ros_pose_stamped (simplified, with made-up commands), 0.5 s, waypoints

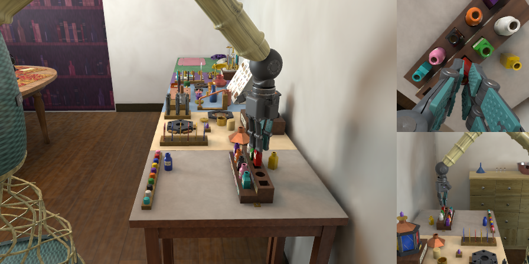R 849 -230 127, 0 0 -100, 98 19 0, 10. Camera 430 -911 494, 29 87 -39, 95 -32 0
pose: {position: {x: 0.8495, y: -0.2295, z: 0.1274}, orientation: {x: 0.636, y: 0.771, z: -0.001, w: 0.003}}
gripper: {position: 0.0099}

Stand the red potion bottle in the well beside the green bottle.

pose: {position: {x: 0.8494, y: -0.2298, z: 0.1054}, orientation: {x: 0.639, y: 0.770, z: -0.001, w: 0.003}}
gripper: {position: 0.0004}
